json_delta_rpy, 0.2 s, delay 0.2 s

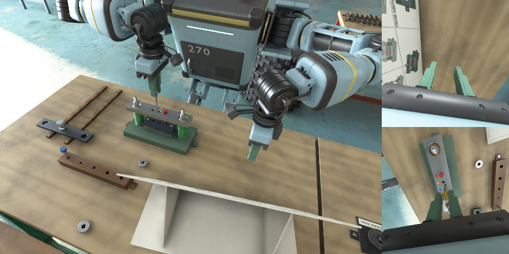R 435 -84 206, 0 0 -100, 100 0 0, 14. L 493 250 132, 0 0 -100, -100 0 0, 38. Base. Camera 931 205 617, -67 -22 -71, -35 94 4

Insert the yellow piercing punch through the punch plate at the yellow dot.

{"right": {"position": {"x": -0.1, "y": -0.2, "z": -0.9}, "grip": 0.07}}
